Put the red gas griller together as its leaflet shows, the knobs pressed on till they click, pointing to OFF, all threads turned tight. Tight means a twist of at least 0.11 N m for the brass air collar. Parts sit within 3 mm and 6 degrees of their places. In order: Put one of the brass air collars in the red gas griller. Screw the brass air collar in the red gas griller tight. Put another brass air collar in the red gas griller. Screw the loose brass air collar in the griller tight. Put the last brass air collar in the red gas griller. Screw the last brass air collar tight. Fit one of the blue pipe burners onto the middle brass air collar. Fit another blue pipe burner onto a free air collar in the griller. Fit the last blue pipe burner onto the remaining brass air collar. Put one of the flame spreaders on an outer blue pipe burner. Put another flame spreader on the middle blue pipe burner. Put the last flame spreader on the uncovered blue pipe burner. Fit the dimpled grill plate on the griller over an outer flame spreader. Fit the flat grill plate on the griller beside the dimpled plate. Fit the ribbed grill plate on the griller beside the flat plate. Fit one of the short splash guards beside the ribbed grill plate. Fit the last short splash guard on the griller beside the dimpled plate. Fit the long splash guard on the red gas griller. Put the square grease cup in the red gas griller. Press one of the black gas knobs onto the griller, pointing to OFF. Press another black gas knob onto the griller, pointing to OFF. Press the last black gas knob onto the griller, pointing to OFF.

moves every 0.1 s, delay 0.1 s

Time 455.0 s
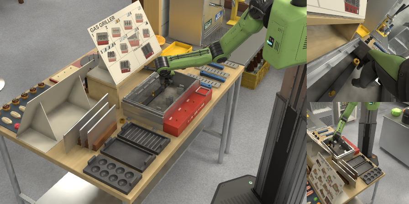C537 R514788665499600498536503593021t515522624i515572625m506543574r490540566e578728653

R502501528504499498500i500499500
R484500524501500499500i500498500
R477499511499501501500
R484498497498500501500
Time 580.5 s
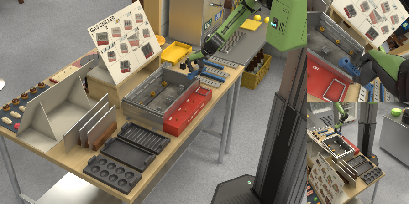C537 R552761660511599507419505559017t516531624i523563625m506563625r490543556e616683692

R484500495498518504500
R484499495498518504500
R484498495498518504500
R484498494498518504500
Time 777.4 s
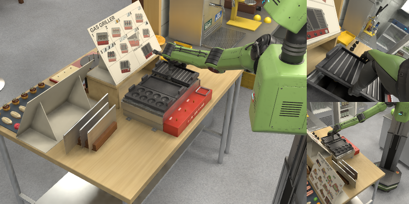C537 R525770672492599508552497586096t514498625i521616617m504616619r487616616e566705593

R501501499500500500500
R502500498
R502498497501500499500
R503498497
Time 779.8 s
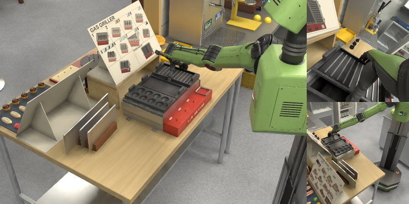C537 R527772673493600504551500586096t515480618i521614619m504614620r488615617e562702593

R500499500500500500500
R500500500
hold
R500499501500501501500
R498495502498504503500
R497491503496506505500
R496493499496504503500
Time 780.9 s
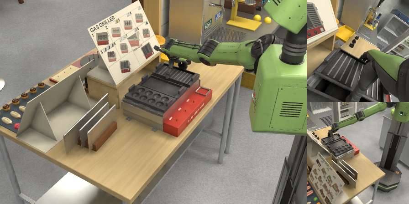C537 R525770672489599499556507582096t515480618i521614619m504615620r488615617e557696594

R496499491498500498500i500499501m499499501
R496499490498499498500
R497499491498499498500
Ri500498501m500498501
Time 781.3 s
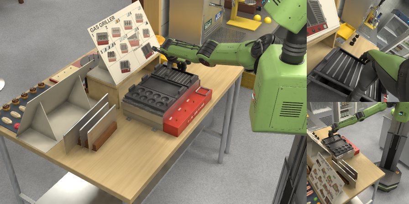C537 R524769669493600495556508582096t515480618i521615619m504615621r488616617e557697593

hold
R501498504500500501500
R502493507
R500479505499500499500
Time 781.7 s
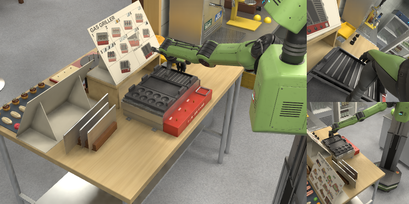C537 R523769668493600494556509583096t515480618i521614620m504615621r488615617e556696593

R498468501498501496500i500500499m500500499
R498475499498501497500m500501499
hold
R500499499i500501500
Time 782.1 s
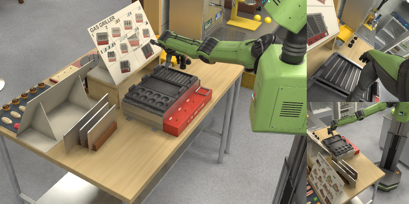C537 R523759669496600492557509582096t515480618i521613620m504614621r488615617e557694595

hold
hold
Rt500501501i500499501m500500501r500498500
Rt500503503i501496503m501498502r500477503
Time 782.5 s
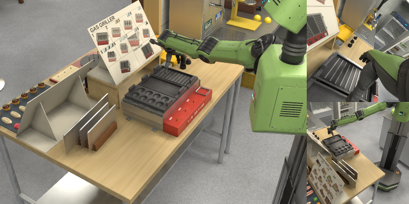C537 R523759669497600492557509582096t515480618i521614619m504614621r488615617e557694595

Rt500507504i502494504m502494503r500444492
Ri502493504m502493504r502432462
Rt500505502m501494503r502454451
Rr502483461
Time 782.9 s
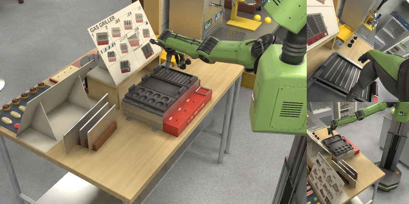C537 R523759669497600492557509582096t515486622i523607624m506609625r489547594e557694595

hold
Rr501500494
R498499498500499499500t500504501i500493501m500496500
R487493487497493497500t500512502i500485501m500488500r500500499
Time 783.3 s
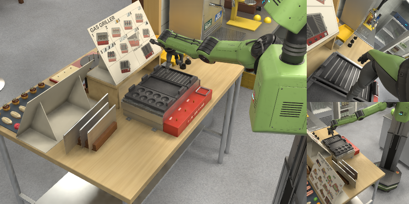C537 R523759669497600492557509582096t515487623i523606624m506606626r490540567e557694595

R476488475494488495500i500486501
R469488468493484495500t500513500i500489500m500489500
R468492467492483495500t500510500i500489500m500488500
R469495467492483497500t500510500i500489500m500488500
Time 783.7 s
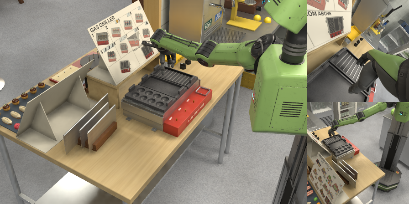C537 R515756660504599485544511589076t515500625i523590626m506594625r490540566e555696592

R468496467492483498500t500511500i500489500m500488500
R468498467493482498500t500510500i500488500m501488500
R468498467494481499500t500510500i500488500m501488500
R468498466495481499500t500509500i500487500m500487500
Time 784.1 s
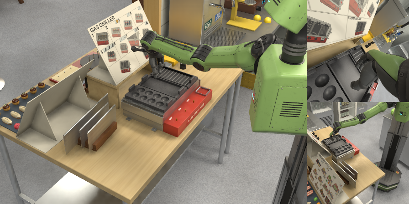C537 R501754644514596476518521596044t515515625i523573626m506576626r490540566e550699587

R468499466496481500500t500510500i500494500m500488500
R468500467497481501500t500511500i500495500m500494500
R468500467497482502500t500503499i500496499m500498499
R469500466498482503500t502515495i499490497m499491496r500500498
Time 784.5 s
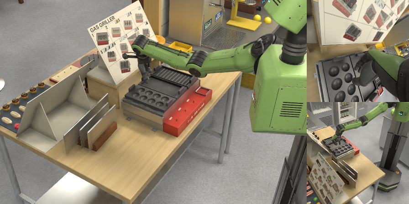C537 R488753630521595476490526596021t515527625i523563626m507564626r490540566e545702581

R469500466499481503500t500503499i500498499m500498499r500500499
R470501466500481504500t501515496i499494498m500494498r500500498
R470501467501482505500t502523491i499490496m500490496r500500497
R471502467501482506500t499496502i501504502m500503502r500500501
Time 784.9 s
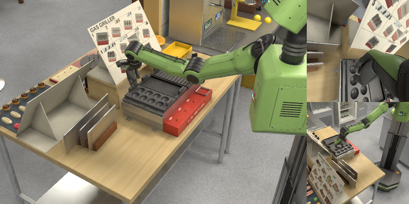C537 R477753618522596481467526591008t516535622i523557624m506559624r490540565e542706574

R471502467502482506500t499488505i501508503
R471503466502482507500
R471503466502483508500
R471504466502483508500
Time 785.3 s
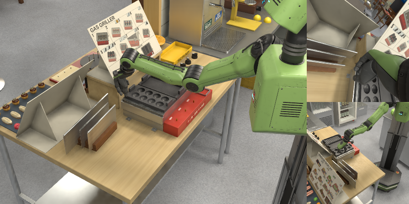C537 R463755602517598489439519577014t515533624i524561626m506562625r490540566e541710567

R471505466503483508500
R471507465503483508500
R471509465503483508500
R470515465503483508500
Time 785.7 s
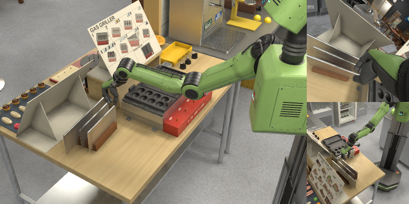C537 R451757588507600496420508560015t515532625i524561626m506562625r490540566e539714559

R473519468503485507500
R483514479501491504500
hold
R499500499
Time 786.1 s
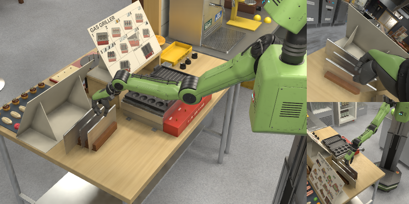C537 R441763578500600500411500545015t515532625i524561626m506562625r490540566e536714552

hold
R500502499
R500511499
R501520499499501500500
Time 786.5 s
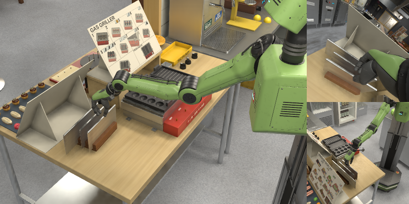C537 R441763578500600500411500545015t515532625i524561626m506562625r490540566e535714552

R501522499
R500519499t500506500i500495500m500495500
R499512500500500501500t500507500i500494500
R499506501i500494500m500494500
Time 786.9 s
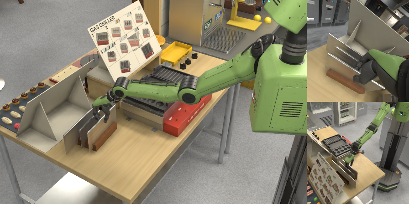C537 R442772578500600498411501545010t515535625i524559626m506559626r490540566e535713551

R499501501500500500500t500506500i500494500m500494500
R500500500t500505500i500499500m500494500
Rt500504499i499497499m500498499
Rt501513494i498493497m499495496r500500498
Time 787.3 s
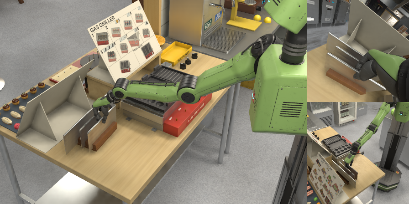C537 R441773578499600498411500545000t515539625i524555626m506554627r490540566e534713551

Rt502520490i498489495m499491494r500500497
Rt503522490i498488495m499490494r500500497
Rr500500497
Rr500500497
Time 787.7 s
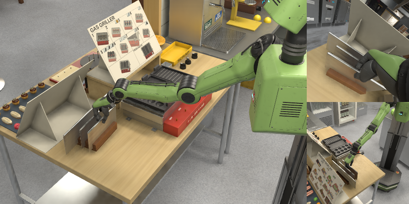C537 R441773578500600498411500545000t515541624i524553625m506554625r490540563e534713551

R500499500r500500497
Rr500501497
hold
Rr500501497
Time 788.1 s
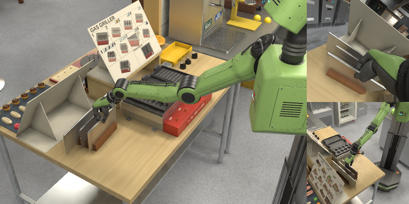C537 R441773578499600498411500545000t515541624i524553625m506554625r490541559e534713551

hold
R499499501
Rt502521491r500501499
R500499500
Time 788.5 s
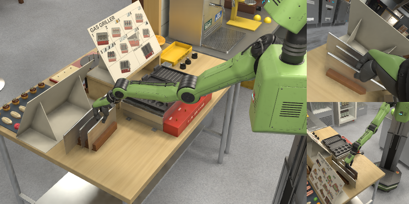C537 R441773578499600498411500545000t515541624i524553625m506554625r490542556e534712551

hold
hold
hold
hold
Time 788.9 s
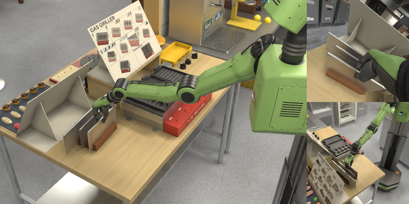C537 R441773578499600498411500545000t515541624i524553625m506554625r490542556e534712551

R500495499
R500488499
R500474499501500500500
R500462499
R501458500501501500500
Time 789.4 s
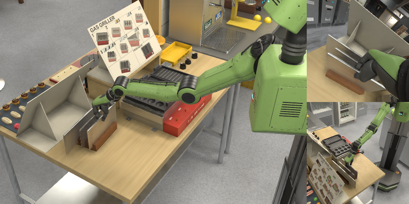C537 R441769578500600499411500546000t515541624i524553625m506554625r490542556e535713552

R502460501
R504457505500502498500
R507451509500504498500
R512450514500506498500
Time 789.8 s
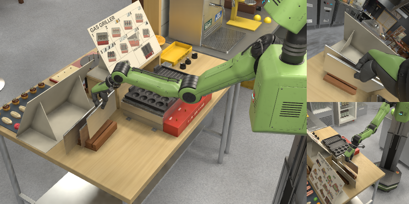C537 R442751579500600500412501547000t515541624i524553625m506554625r490542556e535713553

R516451518500508497500
R520455523499510496500
R523458527499511495500
R526463531499513494500
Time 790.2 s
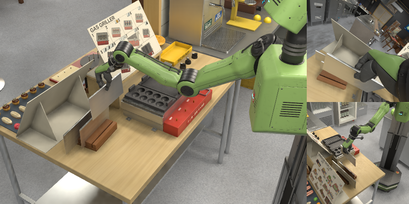C537 R447733585503600499417503555000t515541624i524553625m506554625r490542556e534708559

R527466534499514494500
R530471536498515494500
R531474537498516494500
R533478538498517494500t503521491i496488495r500501500
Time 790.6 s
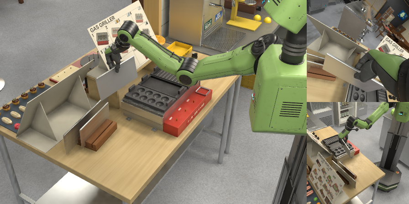C537 R460717600511599496431511572000t515541624i524553625m506554625r490542556e534701568

R534481539498517494500
R534485539498517495500
R534487539499518496500
R535489539499518496500
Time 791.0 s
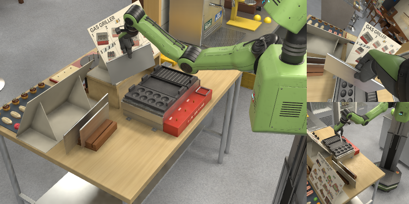C537 R471710613517598490449518584000t515541624i522553625m506554625r490543556e537694578

R535491539500518497500
R536494539501518498500
R536496539502517498500
R536498537503517499500
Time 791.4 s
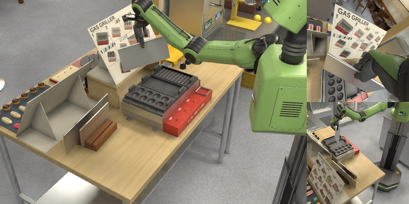C537 R487706632517597483478520595000t515541624i522553625m506554625r490543556e543689587

R534499535503518499500
R535501535503518500500
R536504537504518500500
R536506538506517500500
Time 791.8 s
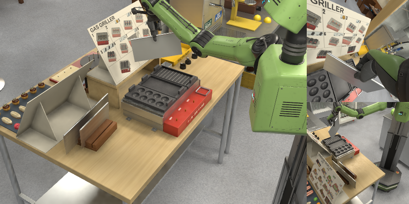C537 R501706648514597483503517598000t515541624i522553625m506554625r490543556e550685595

R536508537507517500500
R536511536507517501500
R535514536508517501500
R534519535508516501500
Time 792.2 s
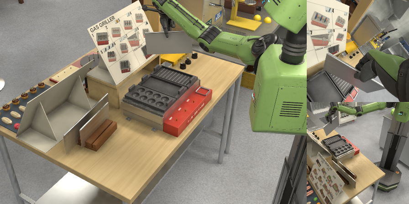C537 R516710664509599488528509596000t515541624i522553625m506554625r490543556e559684600

R532523533508515502500
R529529530507513502500
R525534526506511503500
R518537518505507503500
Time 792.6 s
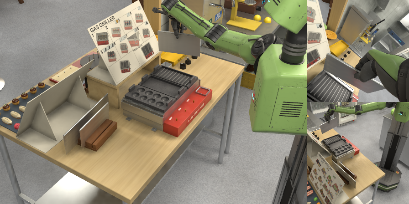C537 R530720679505600497548500588000t515541624i522553625m506554625r490543556e565684603

R511535510503504502500
R504522503
R500507500
R500499499501500500500
